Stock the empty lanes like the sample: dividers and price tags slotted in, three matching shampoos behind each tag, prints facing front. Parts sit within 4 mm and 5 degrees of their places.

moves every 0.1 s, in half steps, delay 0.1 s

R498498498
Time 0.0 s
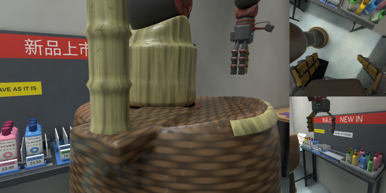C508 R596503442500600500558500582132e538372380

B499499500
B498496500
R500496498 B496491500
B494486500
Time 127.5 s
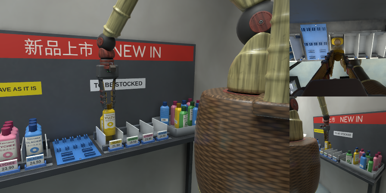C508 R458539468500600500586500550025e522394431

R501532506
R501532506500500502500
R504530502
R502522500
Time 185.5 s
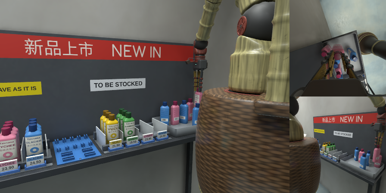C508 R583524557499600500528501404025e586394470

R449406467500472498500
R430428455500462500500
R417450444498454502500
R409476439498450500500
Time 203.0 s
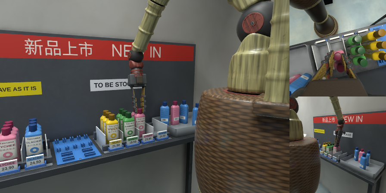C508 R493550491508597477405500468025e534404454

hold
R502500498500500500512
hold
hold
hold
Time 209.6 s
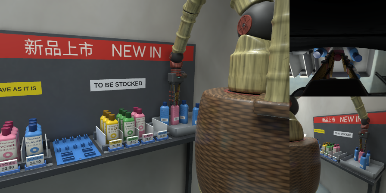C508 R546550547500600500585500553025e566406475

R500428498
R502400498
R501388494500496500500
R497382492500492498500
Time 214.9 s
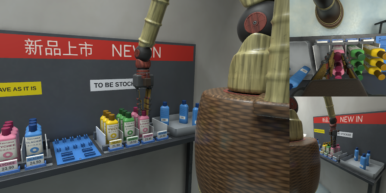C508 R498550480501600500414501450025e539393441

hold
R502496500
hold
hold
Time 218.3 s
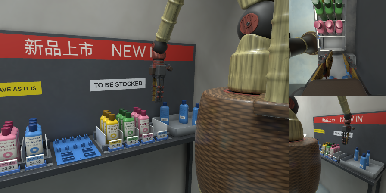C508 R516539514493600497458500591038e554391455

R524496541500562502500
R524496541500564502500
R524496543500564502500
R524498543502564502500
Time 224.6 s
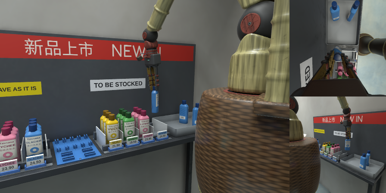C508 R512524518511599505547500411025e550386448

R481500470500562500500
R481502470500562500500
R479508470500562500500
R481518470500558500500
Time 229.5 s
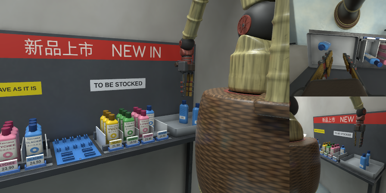C508 R565534527500600498415499447038e578388458

R574526519504528500500
R543532510502516498500
R518532504502508498500
R502520498
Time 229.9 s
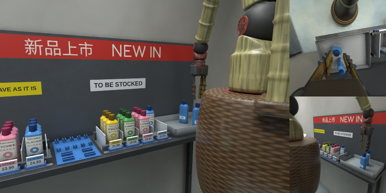C508 R578540531499600499407499462038e583392463

R498506496
hold
hold
hold
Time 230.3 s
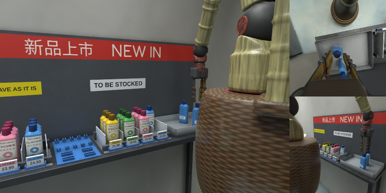C508 R578542531500600500407500463038e583393463

hold
hold
hold
R500506502500498500500
R501516508500496500500
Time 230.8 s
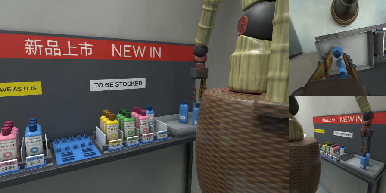C508 R578542531500600500407500463038e582394464

R501526508
R502528502
R500524498
R500516496
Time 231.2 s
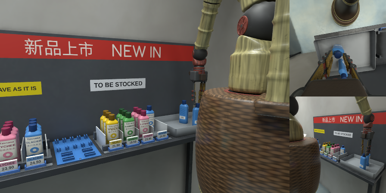C508 R578549533500600499408500461038e582398468

R500506496
hold
hold
hold
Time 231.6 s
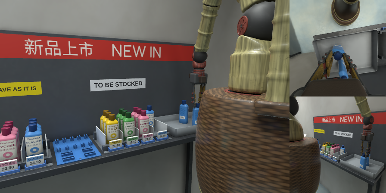C508 R578550533500600500408500461038e582399468

hold
R500496498
hold
hold
hold
R500496498500500500481
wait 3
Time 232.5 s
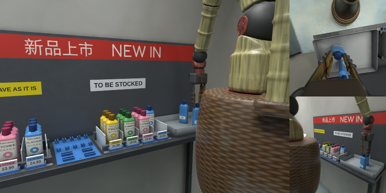C508 R578550533500600500408500461036e582399469

hold
hold
hold
R502496496500500500492
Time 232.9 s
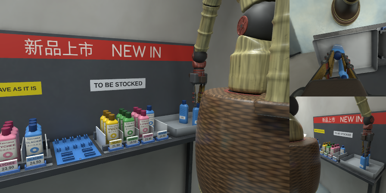C508 R578550533500600500408500461026e582399468

R502484496
R500460496
R498430498502496500500
R494408495502492500500
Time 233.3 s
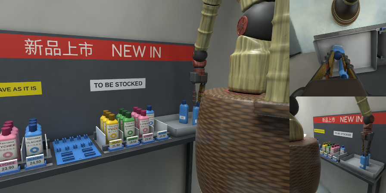C508 R578546533500600500408500461025e582394465

R487398489500480500500
R475398486500462500500
R464412482498448500500
R458434478498440500500
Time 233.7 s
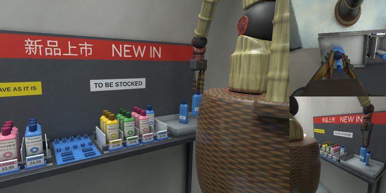C508 R574526531500600501418501443025e581383454

R458456478500438500500
R458470476500436500500
R458478476498436500500
R458482476498436500500
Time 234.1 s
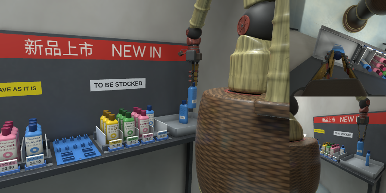C508 R565518527501600500451501413025e577379448

R458488476500438502500
R458492474500438502500
R458494474500436500500
R458496476500436500500
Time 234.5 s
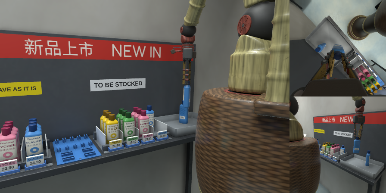C508 R556516522500600500495500400025e574378444

R458496476500438500500
R458496476498438502500
R458494476498436502500
R458496476500436500500
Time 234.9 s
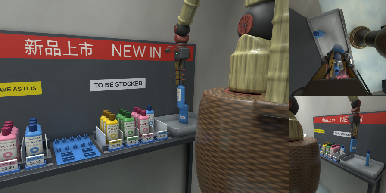C508 R547516517500600500540500408025e571377443

R458496476500438500500
R458496474500438500500
R458494476500436502500
R460494476500436502500
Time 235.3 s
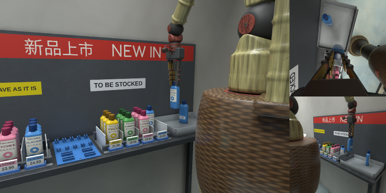C508 R538516513501600500577500436025e567377440

R458494476500438500500
R458496476500438500500
R458498476500436500500
R458500474500436500500
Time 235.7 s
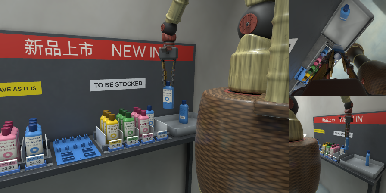C508 R529516508500600500597500477025e564377439

R458502474500438500500
R458506476500438502500
R458514476498438502500
R460524476498436500500
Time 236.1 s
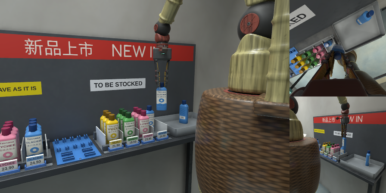C508 R520518504500600500597500523025e559378438

R462536476500440500500
R464550480502446500500
R473558483500458502500
R485560489500474502500
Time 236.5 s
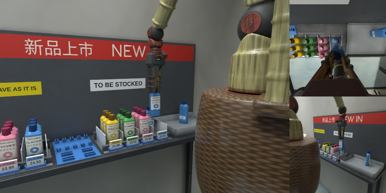C508 R512528500501600500579499561025e553383442

R495548493500488502500
R500534496
R502520496
R502508498
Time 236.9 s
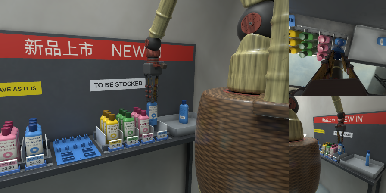C508 R510537499500600500574500567025e550387445

hold
hold
hold
R504508498
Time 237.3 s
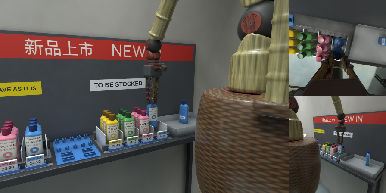C508 R510539499500600500574500567025e549388446

R508522499
R508532499
R506532501502502500500
R504528498
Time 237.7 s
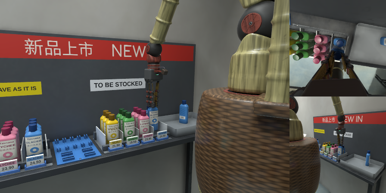C508 R511545499500600500574500567025e548391448

R502524496
R502514496500500500500
R502508496
hold
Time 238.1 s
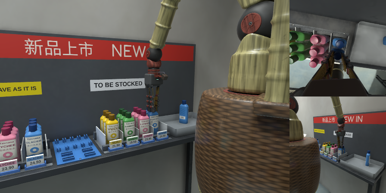C508 R511550499500600500575500567025e547394450

R500500498
R500500498
hold
R500496498
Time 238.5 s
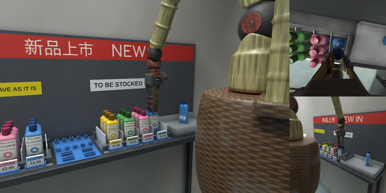C508 R511550499500600500575500566025e546394451

hold
hold
hold
R502498498500500500512
hold
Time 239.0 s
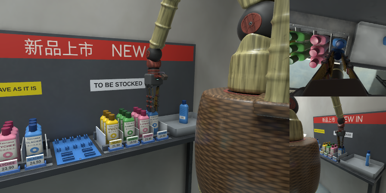C508 R511550499500600500575500567025e546394450

hold
hold
hold
hold
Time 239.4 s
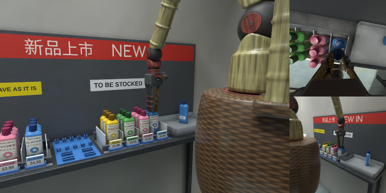C508 R511550499500600500575500566034e546395451

hold
hold
R502494498
R502478498
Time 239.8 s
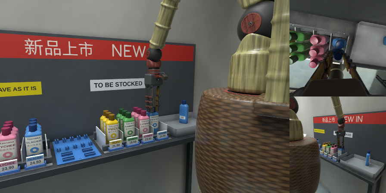C508 R511550499500600500575500567038e546394451

R502456498500498500500
R513436511500486500500
R529426529500472500500
R549438551500456500500
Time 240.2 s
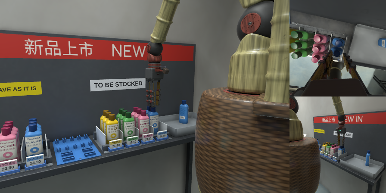C508 R514539502500600500568500574038e551388447

R562460566500444500500
R567480573500438500500
R565490573500436498500
R565496571500436498500
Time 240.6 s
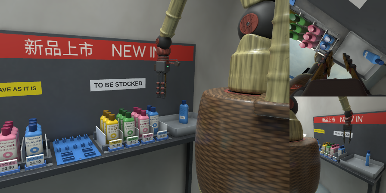C508 R527533517499600500531500595038e559387452

R565498571500436498500
R568498569502436498500
R567496571502436498500
R566496569502436500500
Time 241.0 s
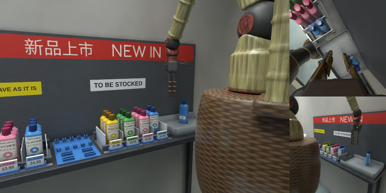C508 R541533532500600500485500599038e565391461

R566498569502436500500
R566502569502436498500
R564506568502438498500
R556516562500444500500
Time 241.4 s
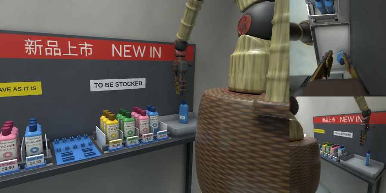C508 R555534548500600500442500582038e571397469

R549524551500452500500
R533532531502468498500
R515530511
R502520498
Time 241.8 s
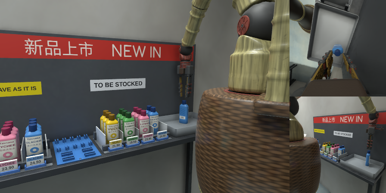C508 R562540556500600499424500566038e574402476

R498506496502500500500
hold
hold
R502516498500498500500
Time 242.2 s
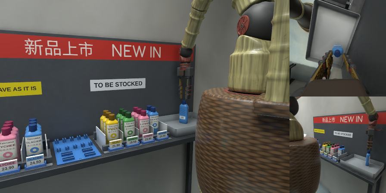C508 R562542556500600500424500565038e574404477

R502532500500494500500
R500538498
R500528500
R500516496
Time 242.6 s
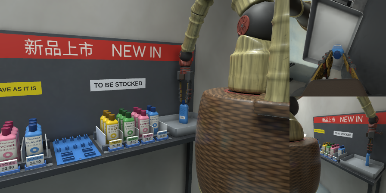C508 R562549556500600499423500563038e574408479

hold
hold
hold
hold
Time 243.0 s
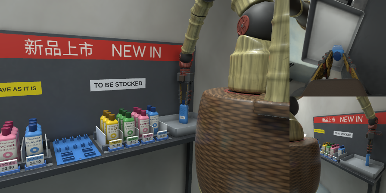C508 R562550556500600500423500563038e574409480

R500496498500500500481
hold
hold
hold
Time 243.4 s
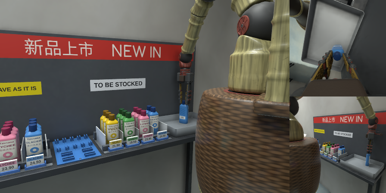C508 R562550556500600500423500563032e574409480

hold
hold
hold
R500496498500500500492
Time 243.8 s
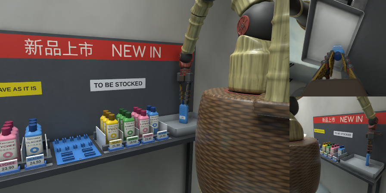C508 R562550556500600500423500563025e574409480

R500484498
R500462496
R500432498502500500500
R500408496
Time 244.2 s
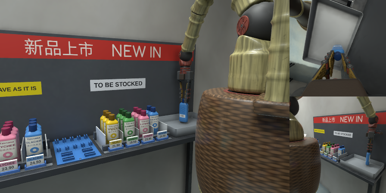C508 R562544556500600500423500563025e574405477

R499396492500504500500
R495390487500508500500
R486392479500516500500
R475398463498530500500
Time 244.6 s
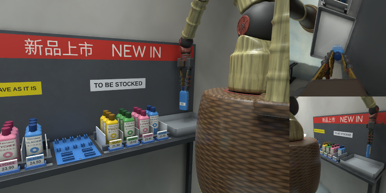C508 R561525555500600501425499566025e575396471

R465416444498544500500
R454436431500554500500
R451460423500560500500
R449478423500562500500
